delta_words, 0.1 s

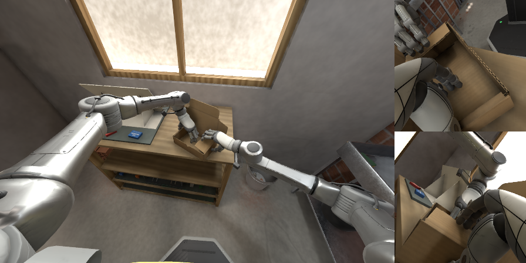R 59 551 455, -52 76 38, -61 -65 45, 65, tips 12 10 134, 24 90 135, 7 92 136, -11 91 131. L -71 587 553, -13 98 11, -77 -17 61, 93, tips 10 2 134, 25 -104 136, 6 -109 134, -11 -102 131. Base. Head 3 45. Camera 1395, 0 71 71, 100 0 0

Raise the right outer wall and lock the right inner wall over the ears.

R down 8 near 1 tipnear 5 tipright 6 close 3t500502500i500500500m500498500r500500500 L left 1 down 6 away 1 tipleft 1t500499500m500500501r500500500 B500500500
